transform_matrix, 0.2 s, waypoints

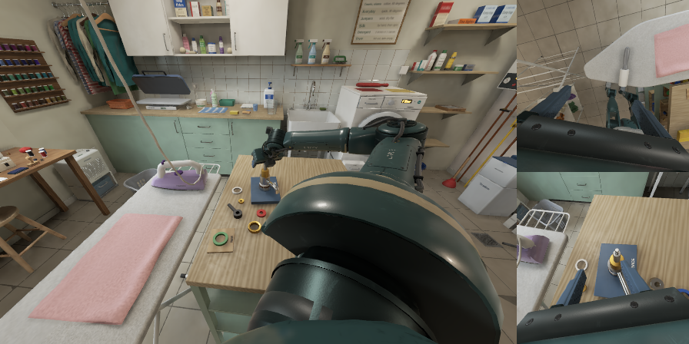R 400 -628 192, 51 -41 -76, -62 -78 0, 63. L 435 322 428, 0 0 -100, 0 -100 0, 110. Base. Head -58 33. Camera 76 -76 567, 44 -71 -55, -85 -53 0
right matrix: 0.593 -0.624 0.509 0.400 -0.470 -0.782 -0.410 -0.628 0.654 0.004 -0.756 0.192; gripper: 0.063
left matrix: 1.000 0.001 0.000 0.435 0.001 -1.000 0.000 0.322 0.000 0.000 -1.000 0.428; gripper: 0.110
base: 0.000 0.000 0.000
head: -1.017 0.580

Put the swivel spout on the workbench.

right matrix: 0.589 -0.643 0.489 0.374 -0.485 -0.766 -0.422 -0.638 0.646 0.011 -0.763 0.174
left matrix: 1.000 0.001 0.000 0.436 0.001 -1.000 0.000 0.322 0.000 0.000 -1.000 0.427
